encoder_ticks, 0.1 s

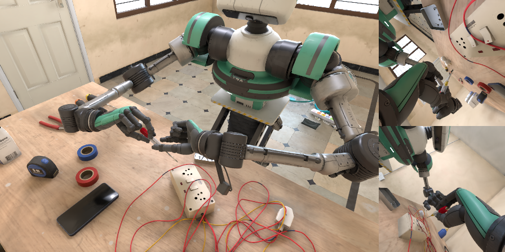R joints 66 29 -45 62 146 -98 -102, 502 -70 155, -18 83 -53, -52 38 77, 3, tips 15 36 123, 24 55 126, 4 55 125, -10 41 57, -19 37 58. L joints 68 43 -60 102 123 -58 -159, 490 -34 141, 48 -86 -20, 84 38 38, 26, tips 15 -18 125, 15 -75 125, 7 -43 74, -10 -40 66, -22 -39 59. Torso joints 236. Camera 804 295 562, -62 -47 -63, -61 79 1
2800,2382,1533,2751,3710,932,883,3,15,36,123,24,55,126,4,55,125,-10,41,57,-19,37,58,2826,2537,1361,3205,3453,1393,236,26,15,-18,125,15,-75,125,7,-43,74,-10,-40,66,-22,-39,59,236

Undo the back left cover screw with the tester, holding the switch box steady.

2800,2382,1533,2751,3710,933,884,0,18,62,112,21,40,119,6,43,118,-10,41,57,-18,37,58,2825,2541,1363,3208,3454,1392,236,26,15,-18,125,15,-75,125,7,-43,74,-10,-40,66,-21,-39,59,236
